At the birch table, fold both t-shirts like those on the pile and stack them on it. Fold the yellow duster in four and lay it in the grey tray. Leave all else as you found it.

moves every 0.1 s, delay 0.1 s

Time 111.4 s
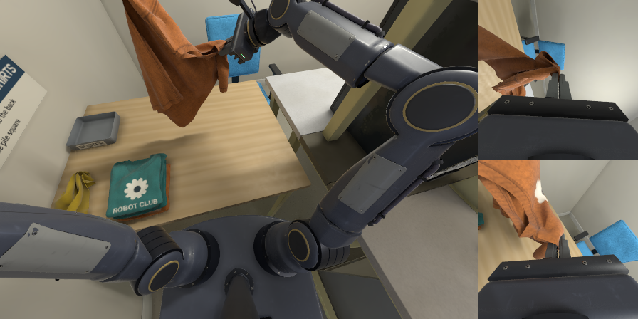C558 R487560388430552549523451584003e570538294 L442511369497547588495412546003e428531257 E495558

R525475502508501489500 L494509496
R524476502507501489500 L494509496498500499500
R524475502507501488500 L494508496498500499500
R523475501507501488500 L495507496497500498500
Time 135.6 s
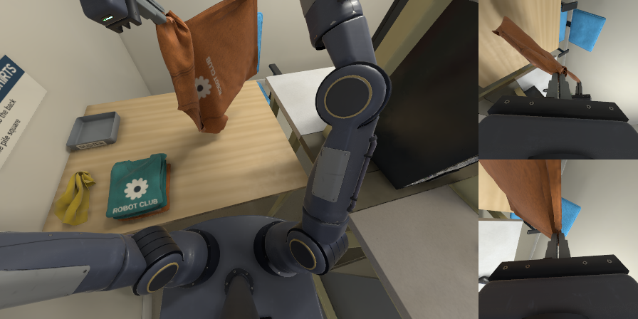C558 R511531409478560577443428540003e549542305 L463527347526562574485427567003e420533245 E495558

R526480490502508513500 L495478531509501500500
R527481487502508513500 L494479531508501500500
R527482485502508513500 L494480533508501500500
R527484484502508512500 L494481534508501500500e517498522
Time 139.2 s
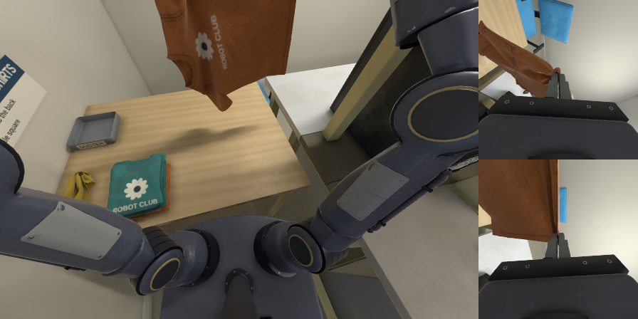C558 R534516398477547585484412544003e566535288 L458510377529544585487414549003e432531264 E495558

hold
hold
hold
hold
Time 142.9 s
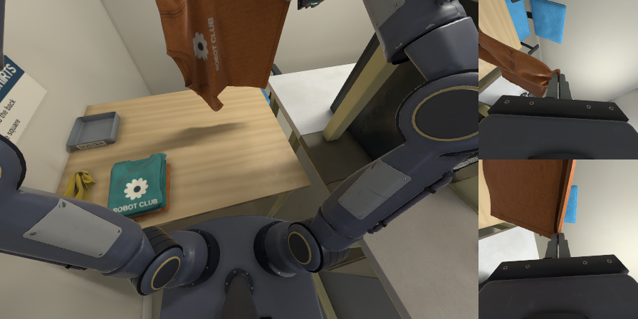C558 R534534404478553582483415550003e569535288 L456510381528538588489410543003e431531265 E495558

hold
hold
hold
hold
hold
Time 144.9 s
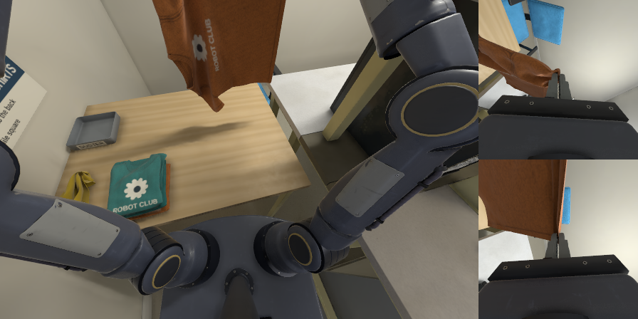C558 R530526407476546586485411543003e566536291 L451515385528536589489409540003e429531264 E495558

R487480505506500501500 L490510507502500501500
R488480505506500501500 L490510507502500500500
R488481505506500502500 L490510507502500500500
R491485504505500502500 L492508505502499500500
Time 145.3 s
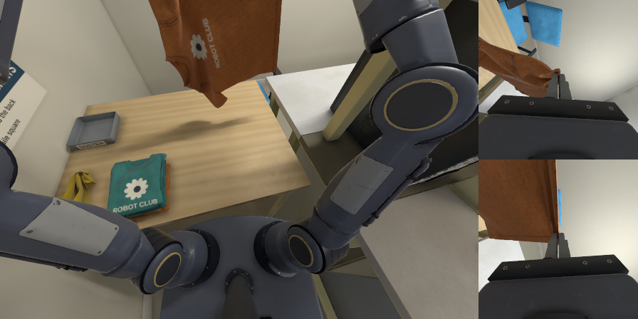C558 R524519409476539589487408536003e561537295 L447519388528534590490408538003e428532265 E495558

R494489502504500501500 L495505503
R498493500 L497501500501500501500
R500497500 L499500499
hold
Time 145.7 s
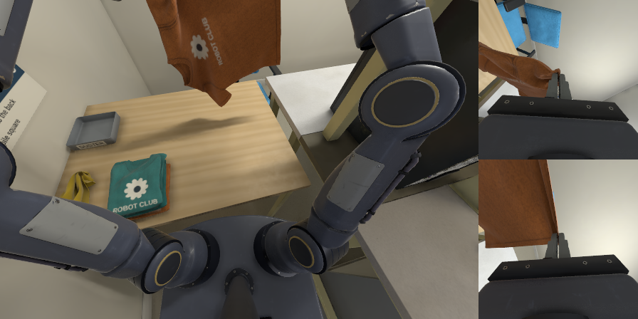C558 R522515411475535591488406533003e560537296 L445521390528533590490407537003e427532264 E495558

hold
hold
hold
hold
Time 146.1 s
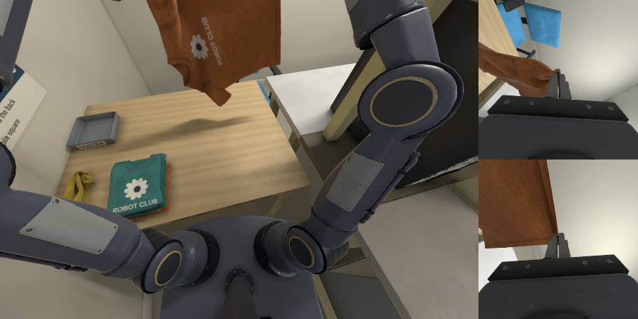C558 R522515411475535591488406533003e560537296 L445521390528533590491407537003e427532264 E495558

hold
hold
hold
hold
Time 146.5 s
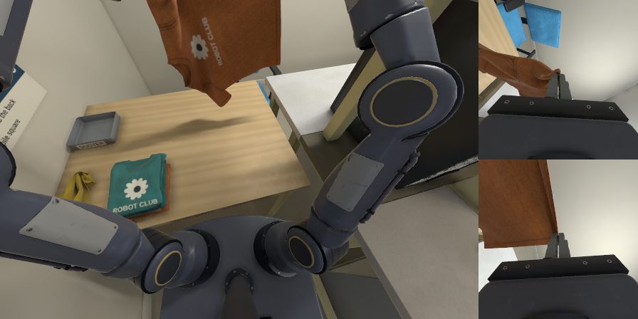C558 R522515411475535591488406533003e560537296 L445521390528533590491407537003e427532264 E495558

hold
hold
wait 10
R494501504502499501500 L493501499501498500500
R486504510504498501500 L486504500501497500500
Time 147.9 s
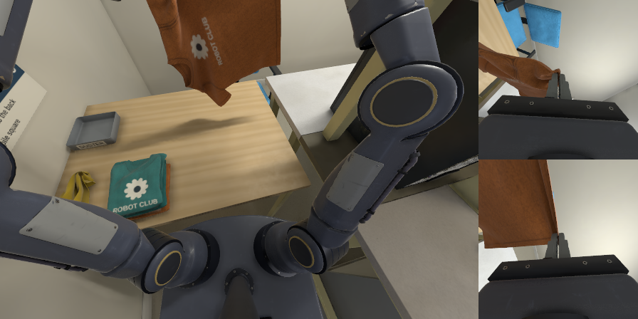C558 R522515411475535591488406533003e560537296 L445521390528533590491407537003e427532264 E495558

R477509517505496501500 L478508501502495500500
R473511521507495502500 L473510502502494501500
R472513523507494503500 L473512502502494501500
R472514523507494503500 L475514503502494501500
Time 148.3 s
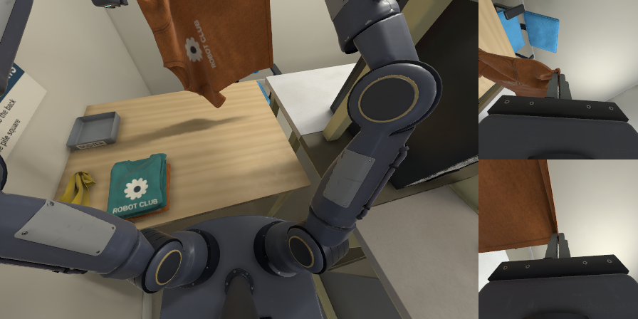C558 R514518417470529591488404526003e558539300 L437524391522531592489407534003e426532262 E495558

R472514522506495502500 L477514504501494501500
R473514522505496502500 L478514505501494500500
R473516522505496502500 L479516505500495500500
R476519520504496501500 L482518505500495500500
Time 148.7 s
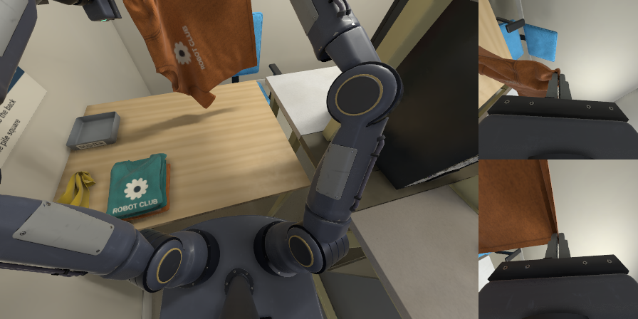C558 R500526428462520590490402517003e552546310 L426532393514530594486406532003e424532262 E495558

R482525515502496501500 L486524502499494500500
R491530507500496500500 L494530498499493500500
R500533495496497498500 L501533489498492500500
R506533486493498496500 L506533482496493500500
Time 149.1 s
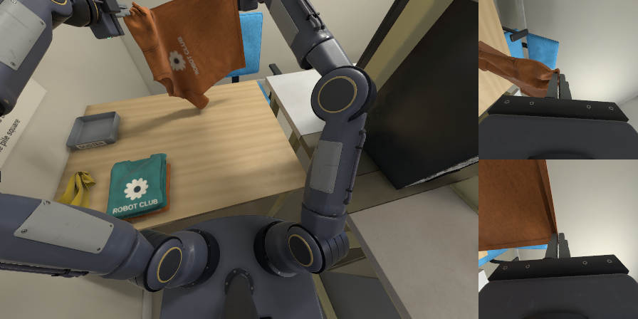C558 R494535434457518588489402515003e552549314 L422541394507531595484407532003e424532261 E495558

R511531479491499495500 L511531476495495499500
R515530476490500495500 L513528474494497498500
R518527472490501495500 L516525472493498497500
R520525470490501495500 L517523470493498497500
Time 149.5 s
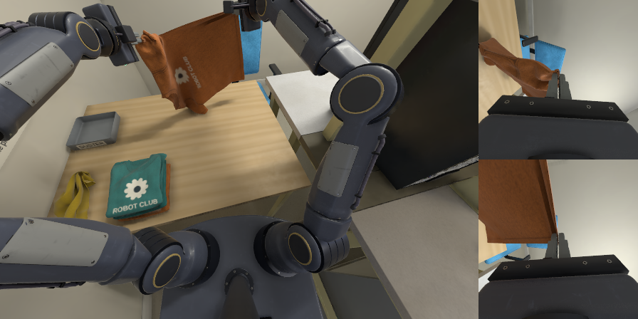C558 R497550425457532584483405527003e560543306 L426556385501538593480409537003e423532251 E495558

R521525470491500495500 L517523469493498498500
R520526471491500495500 L517524470494499498500
R519527471491500495500 L517525471494499498500
R518527470491500495500 L516525471493500497500
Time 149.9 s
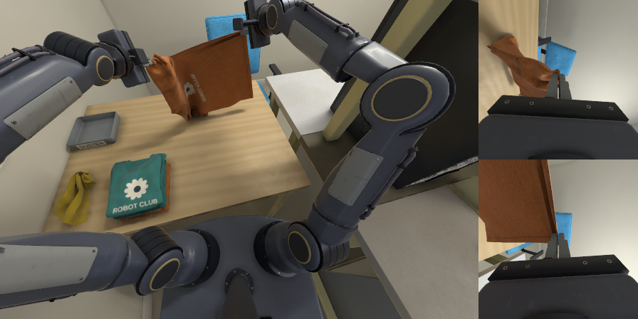C558 R504560415459543580477410537003e565540299 L432564374501545589476413544003e419533244 E495558

R519527469491500495500 L516525470493500497500
R519526469491501496500 L516525469493500498500
R519527469491501496500 L517525469494500498500
R518526470492500495500 L516524471494500498500
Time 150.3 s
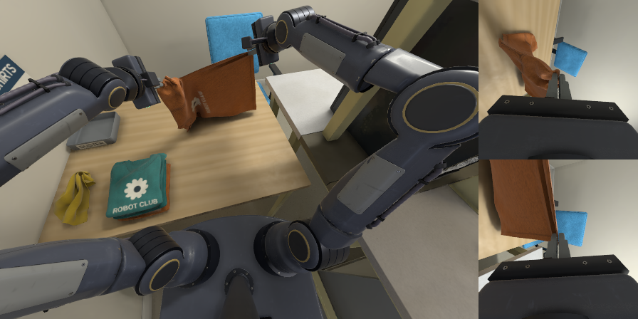C558 R511571404462555574472416547003e571537291 L439575363503553585473418551003e416535238 E495558

R515521476493500496500 L512519477495500498500
R511514483495500497500 L508514483496500499500
R506507490 L504507491
L502502496
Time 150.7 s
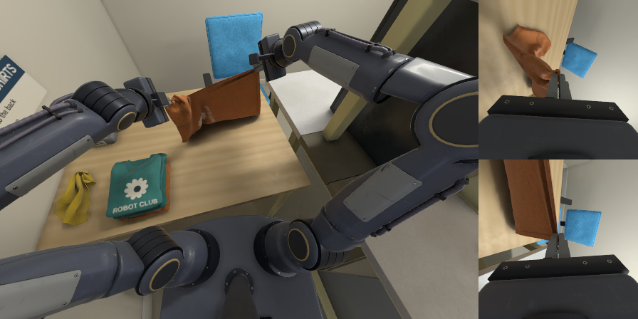C558 R516580394465564569468423555003e574535284 L445583353505558581471423557003e413537233 E495558

L500500499499499500500
hold
hold
L500499498500500500500
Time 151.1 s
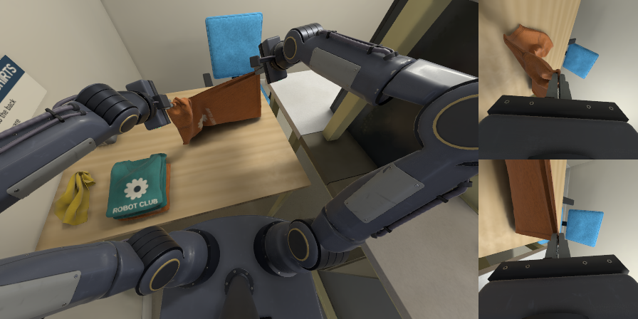C558 R517580393465564568468423555003e574535284 L445584353504559581471423557003e413537234 E495558

hold
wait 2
R502500499499501500500 L500500498
R504505494498501499500 L503505493498500500500
R507512488497501498500 L507511488496500499500
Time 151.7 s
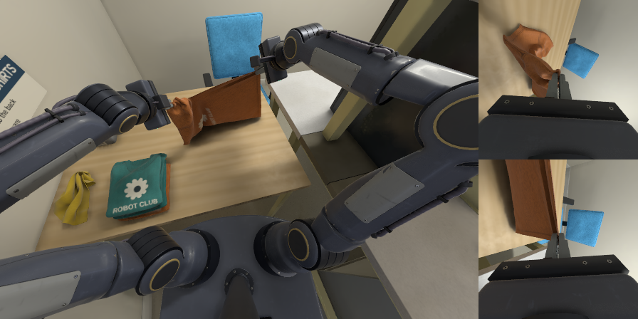C558 R517580393465564568468423556003e574535284 L445584353504559581471423557003e413537234 E495558

R512519482495501497500 L511517481495500499500
R515524478494502497500 L514522476493500499500
R517527475493502497500 L515524474492500499500
R517527475493502497500 L515525474492500498500
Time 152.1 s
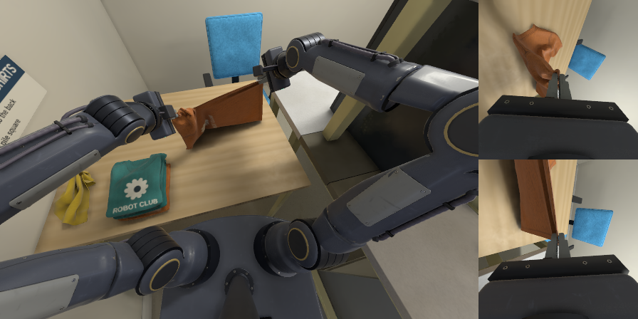C558 R521587387468569565467428561003e575535280 L449591346505564577470428562003e412538232 E495558

R517527475493502496500 L515526474492500498500
R516528475493502496500 L515526473492500498500e496502501
R516527475493502496500 L515525473491500499500e496502503
R516527475492502497500 L515525474491500499500
